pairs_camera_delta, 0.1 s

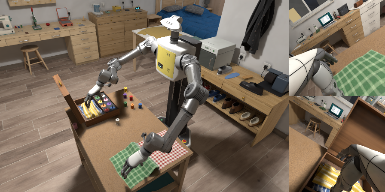R -371 60 1453, 2 86 51, -84 29 -46, 104, tips 9 -10 133, 25 113 134, 7 112 135, -11 113 131. L -68 412 1084, -9 76 65, 84 -29 46, 102, tips 9 8 133, 25 -110 136, 7 -111 136, -11 -111 132. Base. Camera 1054, 2 -81 -59

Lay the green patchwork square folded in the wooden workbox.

R: position x=+1 y=-1 z=-1 thumb thumb_x=+0 thumb_y=+0 thumb_z=+0 index index_x=+0 index_y=+1 index_z=+0 middle middle_x=+0 middle_y=+0 middle_z=+0 | L: position x=-10 y=-8 z=+10 rotation rx=+0.1 ry=+0.1 rz=+0.1 grip=+1 thumb thumb_x=+0 thumb_y=+0 thumb_z=+0 index index_x=+0 index_y=+0 index_z=+0 middle middle_x=+0 middle_y=+0 middle_z=+0 ring ring_x=+0 ring_y=+0 ring_z=+0 | base forward=-1 left=+14 turn_left=+0.0
